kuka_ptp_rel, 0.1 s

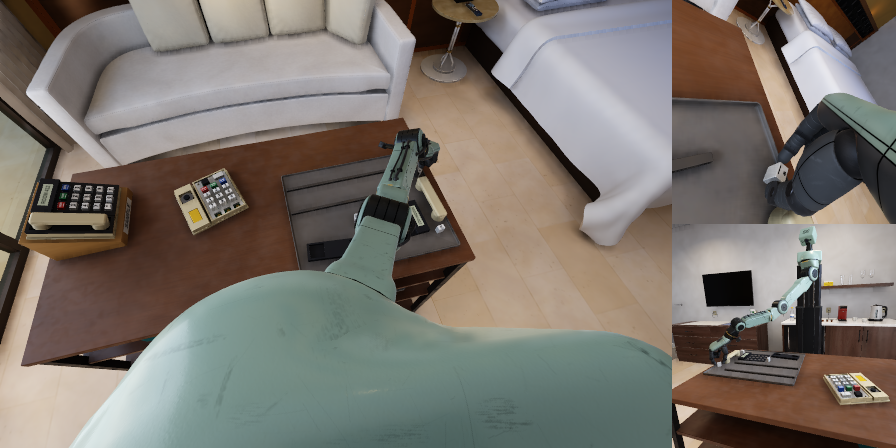R joints 40 47 35 -24 -47 24, 636 -545 835, -12 -13 -98, 56 -83 4, 14, tips 19 33 149, 20 79 151, 8 52 89, -13 48 80. Torso joints 683. Base. Head -20 60. Camera 93 -23 1646, 46 -17 -87, -35 -94 0

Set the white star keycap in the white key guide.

PTP_REL {A1 -0.01, A2 0.21, A3 -0.56, A4 -0.14, A5 0.29, A6 0.20}
GRIP(7.5)
SET_thumb({thumb_x 1.0, thumb_y 0.5, thumb_z -1.2})
SET_index({index_x 1.3, index_y -5.1, index_z -0.3})
SET_ring({ring_x 0.0, ring_y 0.0, ring_z -1.1})
